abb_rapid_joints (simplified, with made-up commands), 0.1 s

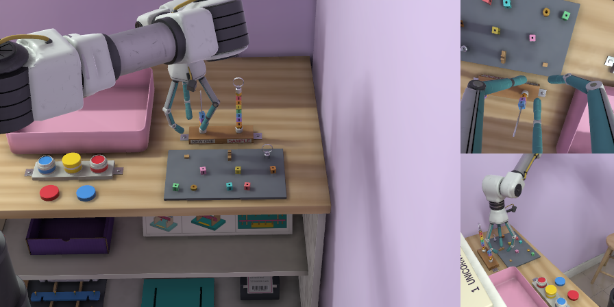R joints 83 17 -116 84 85 -62 -38, 597 -26 88, 1 0 -100, -33 94 -1, 45, tips 0 -29 200, 25 15 199, -25 15 199. Torso joints 500. Base. Camera -437 -1002 1231, 58 48 -66, 63 -78 -2
MoveAbsJ [83.3,16.6,-116.2,84.4,84.7,-61.5,-38.3], v10, fine, tool0;
g_MoveTo 45.3;
Set_thumb [0.0,-28.7,199.8];
Set_index [25.0,14.6,199.4];
Set_middle [-25.4,14.8,199.0];
Set_torso [500.0];
Set_base [0.0,0.0,0.0];

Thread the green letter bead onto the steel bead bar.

MoveAbsJ [82.8,24.6,-119.8,99.1,76.3,-59.0,-15.0], v600, fine, tool0;
Set_thumb [0.0,-29.1,199.0];
Set_index [24.8,14.6,199.4];
Set_middle [-25.4,15.0,198.9];
Set_base [0.0,0.1,0.0];
